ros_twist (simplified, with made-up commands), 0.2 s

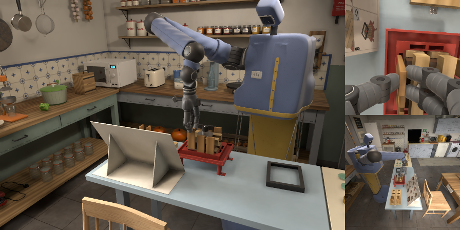R 691 -181 1057, -10 -2 -100, -98 -18 10, 4, tips 0 -14 175, 15 12 177, -15 12 177. Base. Camera 1665 416 1520, -76 -55 -33, -58 81 -3

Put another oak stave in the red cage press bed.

twist: {linear: {x: -0.014, y: -0.007, z: -0.039}, angular: {x: -0.01, y: -0.04, z: 0.04}}
gripper: {position: 0.000}
thumb: {thumb_x: 0.000, thumb_y: 0.000, thumb_z: 0.000}
index: {index_x: 0.000, index_y: 0.000, index_z: 0.000}
middle: {middle_x: 0.000, middle_y: 0.000, middle_z: 0.000}
cmd_vel: {linear: {x: 0.000, y: 0.000}, angular: {z: 0.00}}
